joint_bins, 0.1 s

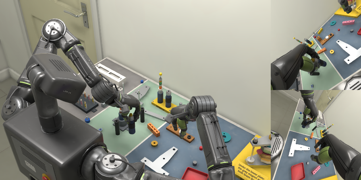R joints 84 74 -60 121 110 -75 -13, 374 -230 1006, 0 0 -100, 46 89 0, 15, tips 15 25 125, 15 68 126, 6 43 74, -10 40 66, -21 39 60. L joints 124 15 -109 129 72 -71 108, 363 -16 949, 2 1 -100, -98 19 -2, 13, tips 15 -32 124, 24 -58 125, 6 -62 125, -10 -43 56, -22 -42 51. Torso joints 336. Base. Camera -405 -712 1926, 59 51 -62, 63 -77 -3

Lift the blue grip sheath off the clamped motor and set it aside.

128 128 128 128 128 128 128 42 128 128 128 128 128 128 128 128 128 128 128 128 128 128 128 123 131 122 130 116 138 121 0 128 128 128 128 128 128 128 128 128 128 128 128 128 128 128 128 128 128 128
